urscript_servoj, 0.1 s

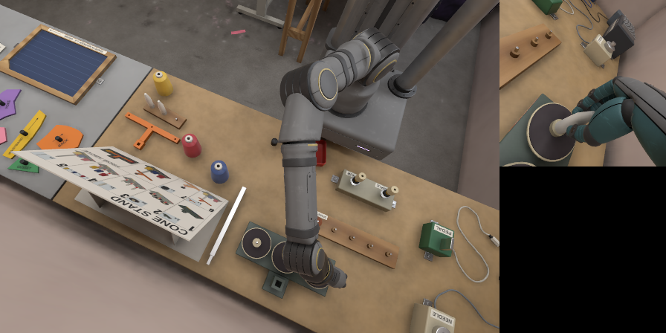R joints 31 68 55 73 -17 52 -78, 554 114 80, 0 -1 -100, 8 100 -1, 11, tips 12 27 105, 18 51 105, 3 49 104. Torso joints 575. Base. Camera 620 -101 761, -35 -10 -93, -40 91 5
servoj([0.5400, 1.1902, 0.9661, 1.2781, -0.2957, 0.9103, -1.3621])
rq_move(220)
set_thumb([0.012, 0.027, 0.105])
set_index([0.018, 0.051, 0.105])
set_middle([0.003, 0.049, 0.104])
set_torso([0.575])
set_base([0.000, 0.000, 0.0000])

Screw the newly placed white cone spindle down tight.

servoj([0.5363, 0.9116, 0.7875, 1.6507, -0.1986, 0.3684, -0.8214])
rq_move(255)
set_thumb([0.014, 0.039, 0.101])
set_index([0.018, 0.045, 0.104])
set_middle([0.004, 0.048, 0.104])
set_base([0.000, 0.000, 0.0003])
